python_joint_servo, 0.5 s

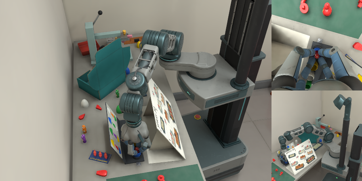R joints 29 -78 52 62 -4 67 93, 527 306 59, -3 1 -100, 76 -65 -3, 20, tips 0 -20 158, 20 0 158, 0 20 158, -19 0 157. Torso joints 485. Base. Camera 727 990 1026, -22 -71 -67, -94 33 -4
arm.servo_j([0.505, -1.357, 0.902, 1.081, -0.069, 1.166, 1.622])
arm.gripper.move(0.020)
arm.move_thumb(0.000, -0.020, 0.158)
arm.move_index(0.020, 0.000, 0.158)
arm.move_middle(0.000, 0.020, 0.158)
arm.move_ring(-0.019, 0.000, 0.157)
torso.move(0.485)
base.move(0.000, 0.000, 0.000)

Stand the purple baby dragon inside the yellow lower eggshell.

arm.servo_j([0.466, -1.262, 0.777, 1.038, -0.081, 1.330, 1.590])
arm.gripper.move(0.036)
arm.move_thumb(0.000, -0.028, 0.158)
arm.move_index(0.028, 0.000, 0.158)
arm.move_middle(0.000, 0.028, 0.158)
arm.move_ring(-0.027, 0.000, 0.157)
